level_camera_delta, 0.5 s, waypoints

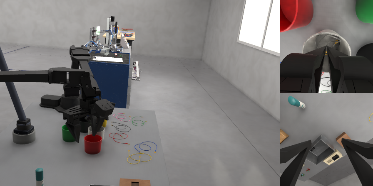R -140 422 826, 7 100 -2, 64 -3 77, 66. L -160 601 1234, 9 100 0, -72 7 69, 2. Camera 649, 3 30 95, 100 -9 0

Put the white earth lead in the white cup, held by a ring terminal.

R500500500500500500500 L500507499500500500498
